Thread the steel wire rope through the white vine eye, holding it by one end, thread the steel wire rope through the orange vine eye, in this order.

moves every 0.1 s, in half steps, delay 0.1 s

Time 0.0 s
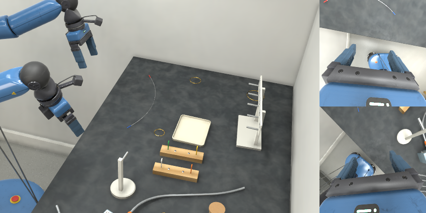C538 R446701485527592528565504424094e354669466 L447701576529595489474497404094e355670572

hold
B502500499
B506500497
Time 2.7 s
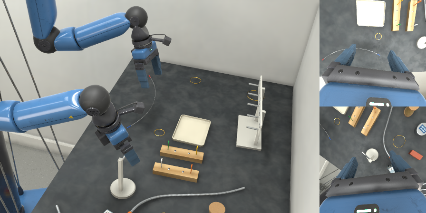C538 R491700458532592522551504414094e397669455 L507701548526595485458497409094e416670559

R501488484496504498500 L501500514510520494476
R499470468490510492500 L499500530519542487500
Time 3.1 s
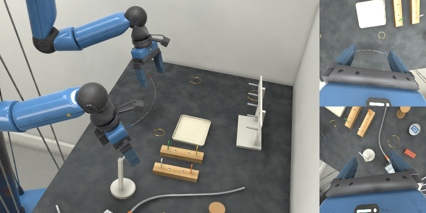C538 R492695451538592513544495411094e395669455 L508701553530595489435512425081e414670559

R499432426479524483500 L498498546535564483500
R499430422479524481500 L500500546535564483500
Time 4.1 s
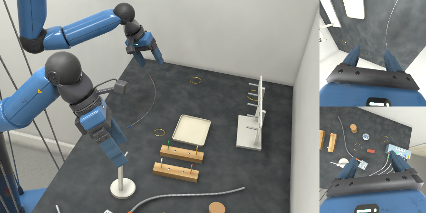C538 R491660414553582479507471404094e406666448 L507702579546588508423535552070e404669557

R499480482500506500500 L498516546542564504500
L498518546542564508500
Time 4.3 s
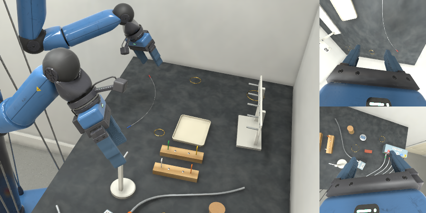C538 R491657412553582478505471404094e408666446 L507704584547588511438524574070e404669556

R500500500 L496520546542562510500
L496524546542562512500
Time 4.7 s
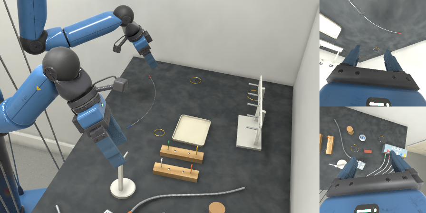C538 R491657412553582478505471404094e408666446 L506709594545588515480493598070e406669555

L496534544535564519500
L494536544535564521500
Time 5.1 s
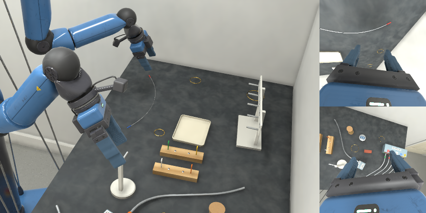C538 R491657412553582478505471404094e408666446 L505717604539590517530469590070e411669557

L496538544529566523500
L494538544529566523500
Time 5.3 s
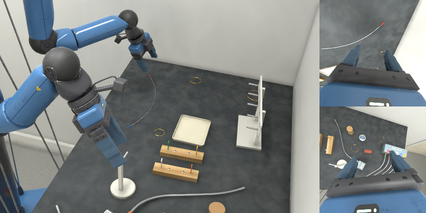C538 R491657412553582478505471404094e408666446 L504722609536592518555464576070e414670558

L494538546529566523500
L494538544527564523500
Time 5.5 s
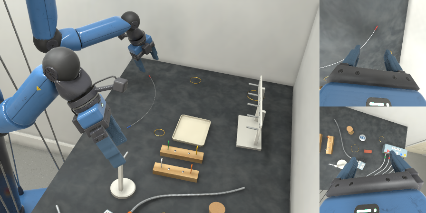C538 R491657412553582478505471404094e408666446 L504726614532593519575463555070e417670560

L496532538521558521500
L497526530515546517500
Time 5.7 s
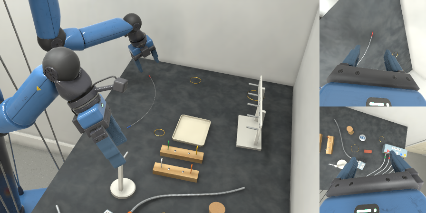C538 R491657412553582478505471404094e408666446 L503730618529594520588466534070e420669562

L497514518510526508500
hold
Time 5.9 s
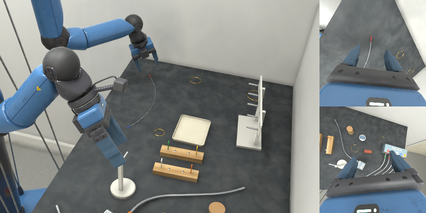C538 R491657412553582478505471404094e408666446 L503732621528594520592468522070e422669563

hold
L498500498500500500500
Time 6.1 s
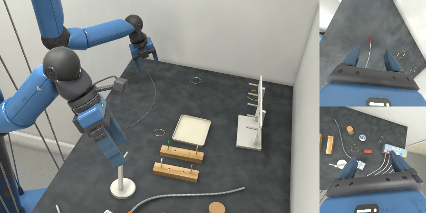C538 R491657412553582478505471404094e408666446 L503732621528594520592468522070e421669563

hold
L500502498500500502460
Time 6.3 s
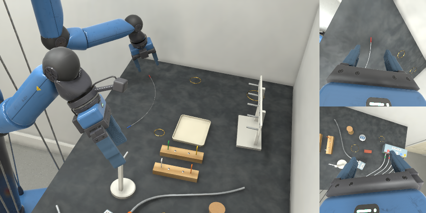C538 R491657412553582478505471404094e408666446 L503732620528594520592468521070e421669563

L506512492494500510460
L515524483487500517460
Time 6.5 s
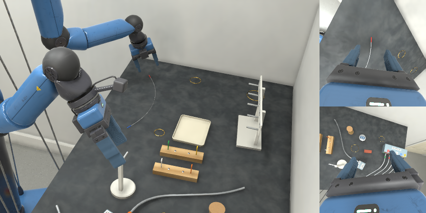C538 R491657412553582478505471404094e408666446 L503733620525595518593472522064e423669564

L519532477483502523460
L519536475483502525500
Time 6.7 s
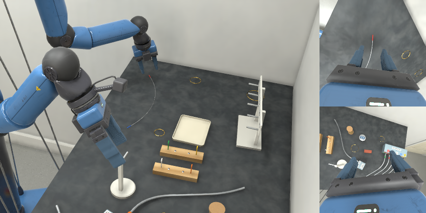C538 R491657412553582478505471404094e408666446 L505737617516598512595481523036e429668568

L519534475483502525500
L517534477483502523500
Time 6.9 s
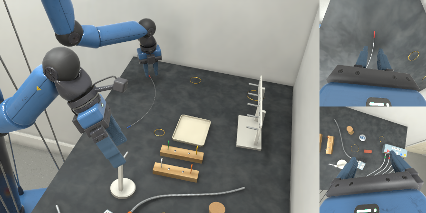C538 R491657412553582478505471404094e408666446 L508741614507600506597492523024e436667571

L511530484489500516500
L504528492496500506500
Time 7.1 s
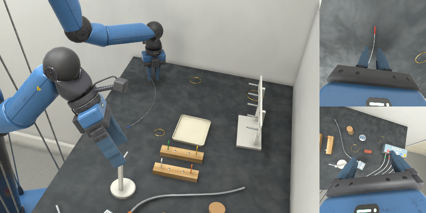C538 R491657412553582478505471404094e408666446 L509745613500600501597499523024e442665574

L500520496
L498512500
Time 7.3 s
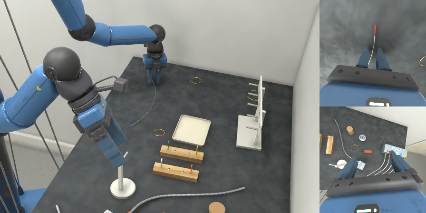C538 R491657412553582478505471404094e408666446 L509747612500600500597500523024e443664575

L500510500
L500510500
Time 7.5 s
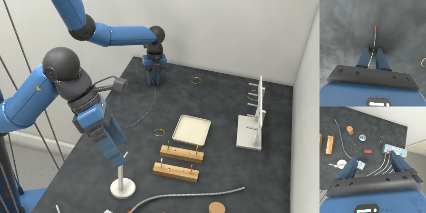C538 R491657412553582478505471404094e408666446 L509748612500600500597500523024e443664575

hold
hold
hold
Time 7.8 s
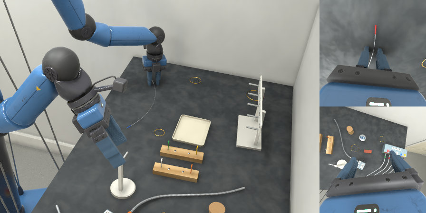C538 R491657412553582478505471404094e408666446 L509749612500600500597500523024e443664575

L500504500500500500475
hold
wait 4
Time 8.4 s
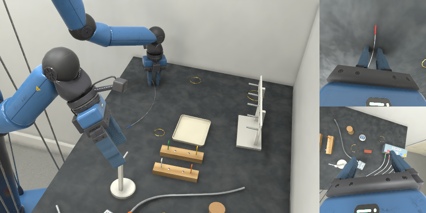C538 R491657412553582478505471404094e408666446 L509749612500600500597500523024e443664575

hold
hold
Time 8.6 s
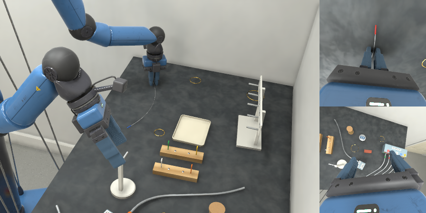C538 R491657412553582478505471404094e408666446 L509749612500600500597500523001e443664575

L500504500500500500500
L498504500
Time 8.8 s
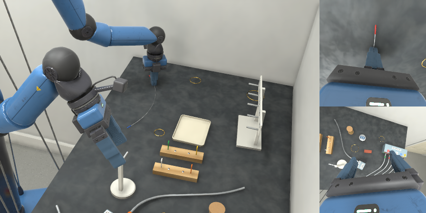C538 R491657412553582478505471404094e408666446 L509749612500600500597500523000e444664575

L498492500
L498470500
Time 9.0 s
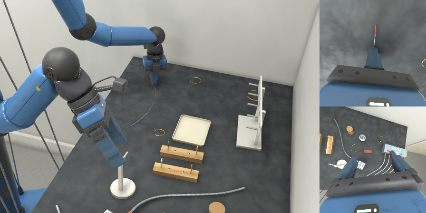C538 R491657412553582478505471404094e408666446 L509748612500600500597500523000e443664575

L502442500
L504422496500504496500
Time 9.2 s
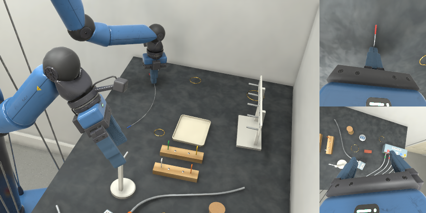C538 R491657412553582478505471404094e408666446 L509742612500600500597500523000e441665574

L507412484502512490500
L511408470505522482500
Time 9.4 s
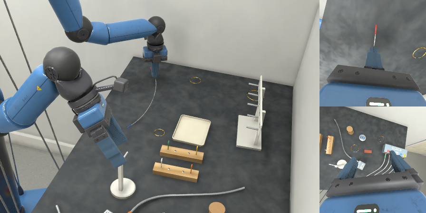C538 R491657412553582478505471404094e408666446 L510732611504600501598496519000e438666572

L518404457509532474500
L522396445513540469500
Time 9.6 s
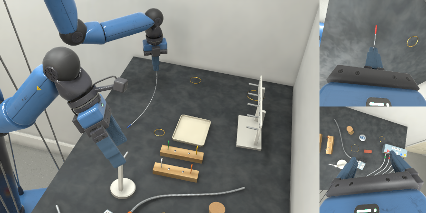C538 R491657412553582478505471404094e408666446 L512722606514599504599486507000e433668568

L527392435517546465500
L527392431522548463500
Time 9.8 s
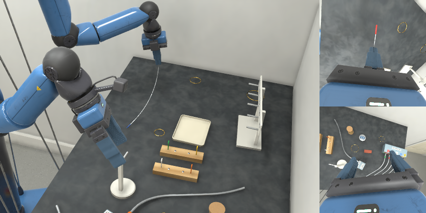C538 R491657412553582478505471404094e408666446 L515710599527596507596474489000e427669564

L523396427523548467500
L519400421523548471500
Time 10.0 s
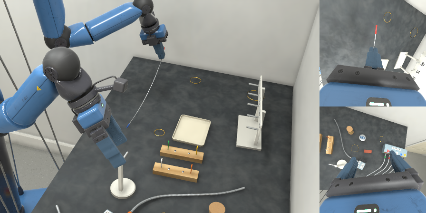C538 R491657412553582478505471404094e408666446 L518698591540591510588464470000e422669561

L514406414521548477500
L508412404519550481500
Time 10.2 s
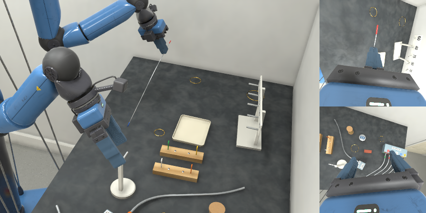C538 R491657412553582478505471404094e408666446 L519688582550586509578460451000e419670560

L502422396519550487500
L498430392516550491500
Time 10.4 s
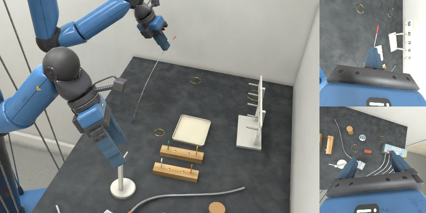C538 R491657412553582478505471404094e408666446 L520679571556583506565461435000e418670560

L495434388512552495500
L489438383512552497500
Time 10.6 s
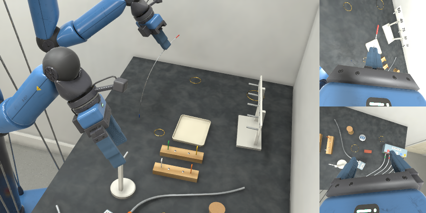C538 R491657412553582478505471404094e408666446 L519672559558582499551463422000e420670559

L483448381512552497500
L473460383512552497500
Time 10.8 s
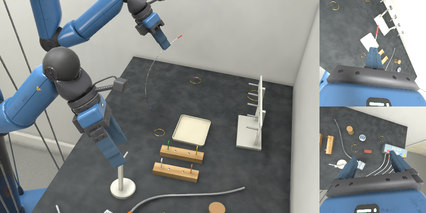C538 R491657412553582478505471404094e408666446 L518666546558581492534467412000e422669559

L458488408510544500500
L440532451508530506500
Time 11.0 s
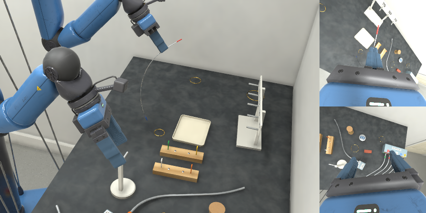C538 R491657412553582478505471404094e408666446 L513664535556581486519471406000e422669558

L435566477506518510500
L441580480504514508500
